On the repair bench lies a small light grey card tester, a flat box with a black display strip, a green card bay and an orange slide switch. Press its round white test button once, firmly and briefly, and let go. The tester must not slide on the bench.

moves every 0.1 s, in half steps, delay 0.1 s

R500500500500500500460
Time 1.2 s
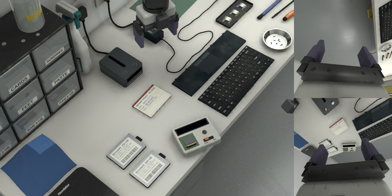C554 R501758489499600495588504547094e498727572 L595753416492600505480493598094e675722390

R507506489499494502460
R520514472498486506460
R533528453495480511500
R544538437494474513500
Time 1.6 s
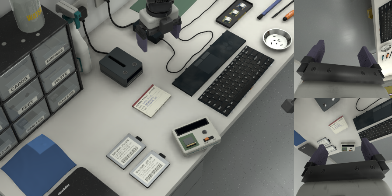C554 R504760486496600494584507553092e498727570 L595754416492600505480493598094e675722390

R550546429494472513460
R556552424494470515460
R556556422494470515460
R556560424494470513460
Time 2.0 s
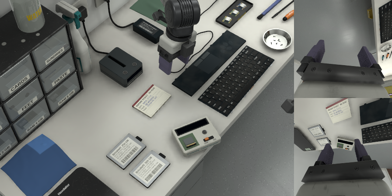C554 R514770470487598488570517569056e499734556 L595753416492600505480493598094e675722390

R553564427494472513460
R550568429492472514460
R547568434492470514467
R540570442494470513500
